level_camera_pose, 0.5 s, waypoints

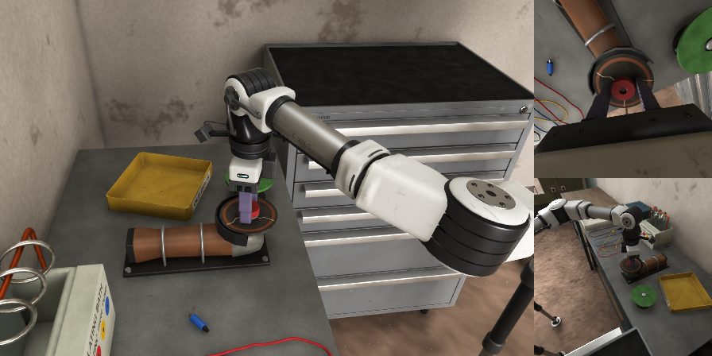R -14 516 628, 0 100 -1, 15 1 99, 46. Base. Camera 625, 2 58 81, 100 -4 0
R497629407500600499515501599046 B500500500

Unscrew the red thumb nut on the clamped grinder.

R497629407500600499596500528046
